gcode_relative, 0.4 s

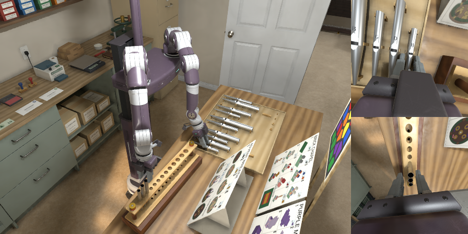R 353 -569 245, 1 -7 -100, 100 5 1, 33. L 424 -74 46, 42 1 -91, 1 -100 -1, 26. Base. Camera 810 -1109 1147, -38 67 -63, 87 49 0

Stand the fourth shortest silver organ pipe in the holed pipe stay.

T1 G91 G1 X0.3 Y0.0 Z-0.1
T2 G91 G1 X0.6 Y0.1 Z-13.4
